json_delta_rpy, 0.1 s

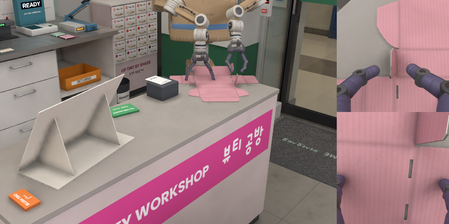R 515 -74 16, 18 -1 -98, -1 -100 0, 126, tips 0 -76 146, 0 74 146. L 588 111 86, 47 0 -88, 0 -100 0, 37, tips 0 27 146, 0 -26 146. Base. Camera 2619 -376 775, -91 6 -41, 6 100 0

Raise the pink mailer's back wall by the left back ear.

{"right": {"position": {"x": -0.9, "y": -0.2, "z": -0.2}, "rotation": {"roll": -0.2, "pitch": -1.6, "yaw": 0.0}, "grip": 0.94}, "left": {"position": {"x": 8.3, "y": -0.6, "z": -8.5}, "rotation": {"roll": -0.1, "pitch": -1.2, "yaw": -1.3}, "grip": 0.22, "thumb": {"thumb_x": 0.0, "thumb_y": -2.5, "thumb_z": 0.0}, "index": {"index_x": 0.0, "index_y": 2.7, "index_z": 0.0}}}
